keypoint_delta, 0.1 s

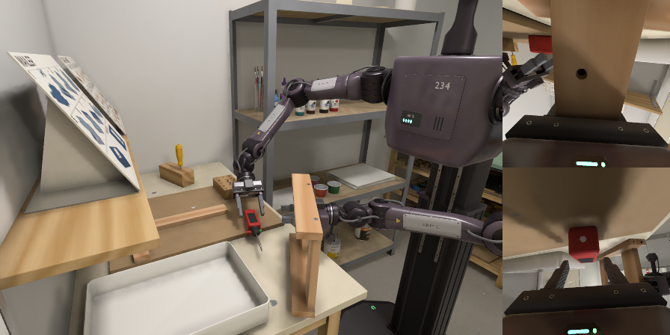R -2 503 869, 14 55 -82, 98 1 18, 66. L 101 445 763, -100 2 5, -5 -1 -100, 59. Base. Camera 574, 0 36 93, 100 1 0

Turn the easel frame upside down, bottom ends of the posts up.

R499491500501500500501500500 L501503502500497510499501490 B500500500
